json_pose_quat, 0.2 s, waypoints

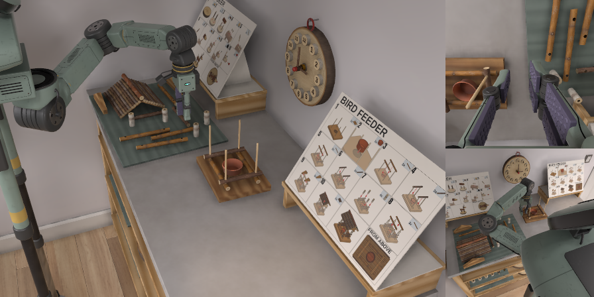R 652 -53 174, 1 0 -100, 5 100 0, 26. Base. Camera 233 -1357 982, 32 76 -57, 92 -38 1
{"arm": {"position": [0.652, -0.053, 0.174], "rotation": [0.005, 0.024, 1.000, 0.000], "gripper": 0.026}, "base": [0.000, 0.000, 0.000]}

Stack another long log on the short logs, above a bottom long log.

{"arm": {"position": [0.625, -0.026, 0.135], "rotation": [0.001, 0.028, 1.000, 0.001]}}
